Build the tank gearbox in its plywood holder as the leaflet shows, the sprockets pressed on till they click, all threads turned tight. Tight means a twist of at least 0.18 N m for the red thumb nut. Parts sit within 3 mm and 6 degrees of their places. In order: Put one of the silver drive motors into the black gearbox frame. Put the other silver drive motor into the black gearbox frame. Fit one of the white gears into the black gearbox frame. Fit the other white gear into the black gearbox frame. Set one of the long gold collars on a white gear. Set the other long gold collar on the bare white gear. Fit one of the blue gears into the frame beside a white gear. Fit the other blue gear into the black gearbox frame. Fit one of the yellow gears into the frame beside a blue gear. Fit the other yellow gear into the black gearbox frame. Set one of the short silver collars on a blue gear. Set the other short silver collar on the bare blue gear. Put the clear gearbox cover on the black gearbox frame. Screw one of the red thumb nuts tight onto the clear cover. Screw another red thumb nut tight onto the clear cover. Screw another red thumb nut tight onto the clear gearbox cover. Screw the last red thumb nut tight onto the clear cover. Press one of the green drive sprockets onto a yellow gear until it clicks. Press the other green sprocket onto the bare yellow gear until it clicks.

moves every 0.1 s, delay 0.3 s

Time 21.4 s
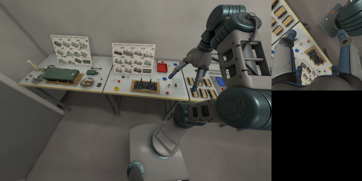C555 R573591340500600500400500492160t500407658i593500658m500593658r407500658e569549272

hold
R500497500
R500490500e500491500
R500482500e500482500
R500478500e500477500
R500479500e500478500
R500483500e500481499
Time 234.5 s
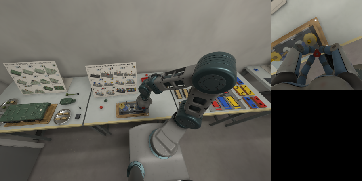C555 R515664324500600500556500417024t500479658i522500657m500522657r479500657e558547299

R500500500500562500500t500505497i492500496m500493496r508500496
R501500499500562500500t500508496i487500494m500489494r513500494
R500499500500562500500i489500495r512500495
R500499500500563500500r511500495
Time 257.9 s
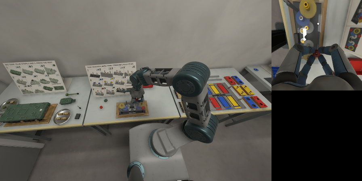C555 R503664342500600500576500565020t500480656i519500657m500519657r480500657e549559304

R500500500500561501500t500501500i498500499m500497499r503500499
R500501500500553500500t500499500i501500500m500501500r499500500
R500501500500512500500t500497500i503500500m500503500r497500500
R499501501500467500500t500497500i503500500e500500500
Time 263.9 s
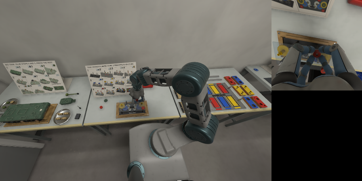C555 R503664342500600500588500452027t500477657i522500657m500524657r476500657e549560303

R500500499500486500500
R500500500500463500500r499500500
R500500500500445500500
R500500500500439500500
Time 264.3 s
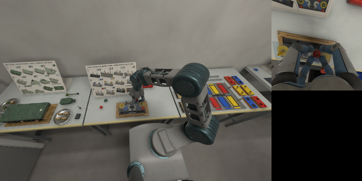C555 R503664342500600500591500458031t500475657i525500657m500525657r475500657e549560303

R500500500500438500500
R500500500500438500500
R500500500500438500500e500499500
R500499500500438500500
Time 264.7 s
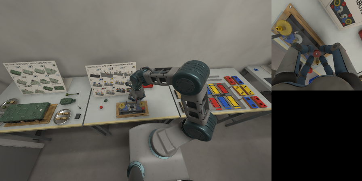C555 R503664342500600500596500528031t500475657i525500657m500525657r475500657e549558304

R500500499500438500500
R500500501500439500500m500501500
R500500500500439500500
R500500500500438500500
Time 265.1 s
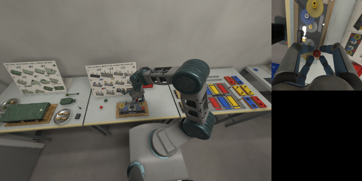C555 R503664342500600500528500596032t500475657i525500657m500525657r475500657e548557305

R500500500500438500500e500500501
R500500500500438499500
R500500499500438499500
R500500500500438500500
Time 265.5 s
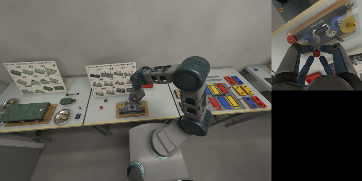C555 R503664342500600500443500582032t500475657i525500657m500526657r474500657e548556306

R500500501500439500500
R500500500500439500500
R500500500500438500500e499501501
R500500500500438500500
